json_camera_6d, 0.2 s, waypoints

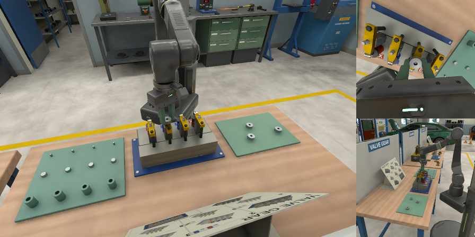R -39 1 628, 1 78 63, -74 43 -52, 29. Base. Camera 561, -1 -78 -63
{"arm": {"position": [-0.039, 0.001, 0.628], "rotation": [0.676, 0.458, -0.577, -0.737, 0.432, -0.520], "gripper": 0.029}, "base": [0.000, 0.000, 0.000]}

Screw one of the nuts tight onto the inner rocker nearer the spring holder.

{"arm": {"position": [-0.039, 0.001, 0.629], "rotation": [0.430, 0.566, -0.703, -0.903, 0.280, -0.327], "gripper": 0.044}, "base": [0.000, 0.000, 0.000]}
